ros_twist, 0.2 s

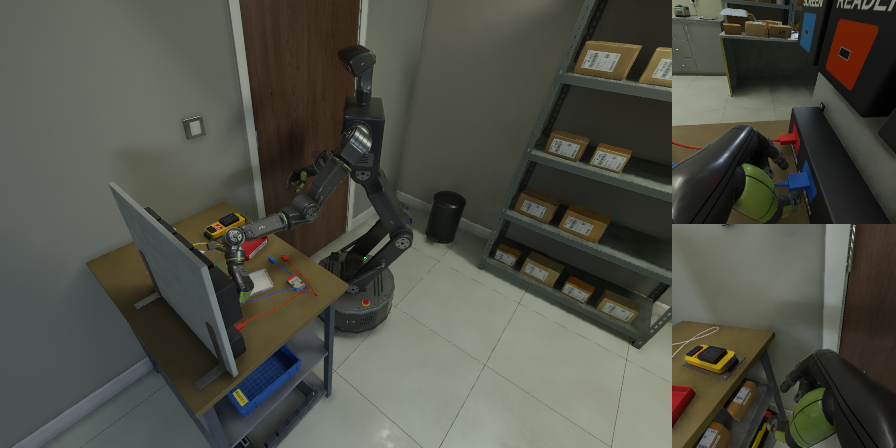R 323 95 121, 38 59 -71, 85 -53 0, 19, tips 15 23 124, 15 71 125, 6 43 74, -10 41 66, -21 39 59. L 419 755 66, 35 54 -76, 86 -51 3, 16, tips 15 -25 124, 15 -69 125, 7 -43 74, -10 -41 65, -21 -39 59. Base. Camera 58 1402 909, 3 -80 -60, -100 -6 3

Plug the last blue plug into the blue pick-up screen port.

right_twist: {linear: {x: 0.000, y: 0.000, z: 0.000}, angular: {x: 0.00, y: 0.00, z: 0.00}}
right_gripper: {position: 0.018}
right_thumb: {thumb_x: 0.000, thumb_y: 0.000, thumb_z: 0.000}
right_index: {index_x: 0.000, index_y: 0.000, index_z: 0.000}
right_middle: {middle_x: 0.000, middle_y: 0.000, middle_z: 0.000}
right_ring: {ring_x: 0.000, ring_y: 0.000, ring_z: 0.000}
right_little: {little_x: 0.000, little_y: 0.000, little_z: 0.000}
left_twist: {linear: {x: -0.051, y: -0.085, z: 0.093}, angular: {x: -0.02, y: -0.01, z: -0.17}}
left_gripper: {position: 0.016}
left_thumb: {thumb_x: 0.000, thumb_y: 0.000, thumb_z: 0.000}
left_index: {index_x: 0.000, index_y: 0.000, index_z: 0.000}
left_middle: {middle_x: 0.000, middle_y: 0.000, middle_z: 0.000}
left_ring: {ring_x: 0.000, ring_y: 0.000, ring_z: 0.000}
left_little: {little_x: 0.000, little_y: 0.000, little_z: 0.000}
cmd_vel: {linear: {x: 0.000, y: 0.000}, angular: {z: 0.00}}
